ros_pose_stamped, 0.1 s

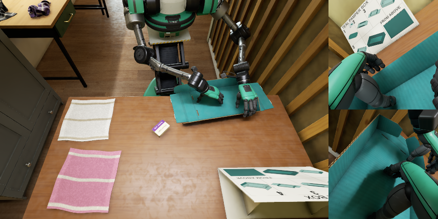R 542 132 15, 2 4 -100, 5 100 4, 96, tips 15 -14 122, 21 106 124, 4 106 125, -13 107 122, -28 104 102. L 653 269 42, 41 -2 -91, -91 2 -41, 70, tips 15 -4 125, 21 -89 126, 4 -89 125, -12 -90 122, -27 -90 109. Base. Camera 1051 -212 774, -54 9 -84, 17 99 0
right_pose: {position: {x: 0.5420, y: 0.1320, z: 0.0145}, orientation: {x: 0.027, y: 0.999, z: 0.018, w: 0.009}}
right_gripper: {position: 0.0960}
right_thumb: {thumb_x: 0.0154, thumb_y: -0.0140, thumb_z: 0.1217}
right_index: {index_x: 0.0211, index_y: 0.1057, index_z: 0.1242}
right_middle: {middle_x: 0.0041, middle_y: 0.1064, middle_z: 0.1252}
right_ring: {ring_x: -0.0125, ring_y: 0.1067, ring_z: 0.1216}
right_little: {little_x: -0.0281, little_y: 0.1044, little_z: 0.1022}
left_pose: {position: {x: 0.6532, y: 0.2685, z: 0.0419}, orientation: {x: -0.683, y: 0.700, z: -0.151, w: 0.143}}
left_gripper: {position: 0.0704}
left_thumb: {thumb_x: 0.0151, thumb_y: -0.0039, thumb_z: 0.1247}
left_index: {index_x: 0.0211, index_y: -0.0894, index_z: 0.1255}
left_middle: {middle_x: 0.0041, middle_y: -0.0892, middle_z: 0.1252}
left_ring: {ring_x: -0.0122, ring_y: -0.0900, ring_z: 0.1216}
left_little: {little_x: -0.0270, little_y: -0.0896, little_z: 0.1090}
base: {forward: 0.0000, left: 0.0000, turn_left: 0.000}

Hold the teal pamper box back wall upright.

right_pose: {position: {x: 0.5414, y: 0.1289, z: -0.0090}, orientation: {x: 0.028, y: 0.999, z: 0.024, w: 0.001}}
right_gripper: {position: 0.0898}
right_thumb: {thumb_x: 0.0185, thumb_y: -0.0078, thumb_z: 0.1231}
right_index: {index_x: 0.0211, index_y: 0.1056, index_z: 0.1243}
right_middle: {middle_x: 0.0040, middle_y: 0.1046, middle_z: 0.1266}
left_pose: {position: {x: 0.6534, y: 0.2705, z: 0.0353}, orientation: {x: -0.663, y: 0.720, z: -0.157, w: 0.133}}
left_thumb: {thumb_x: 0.0153, thumb_y: -0.0040, thumb_z: 0.1247}
left_index: {index_x: 0.0211, index_y: -0.0897, index_z: 0.1250}
left_middle: {middle_x: 0.0033, middle_y: -0.0896, middle_z: 0.1252}
left_ring: {ring_x: -0.0123, ring_y: -0.0904, ring_z: 0.1216}
left_little: {little_x: -0.0273, little_y: -0.0917, little_z: 0.1088}
base: {forward: -0.0001, left: 0.0001, turn_left: 0.000}
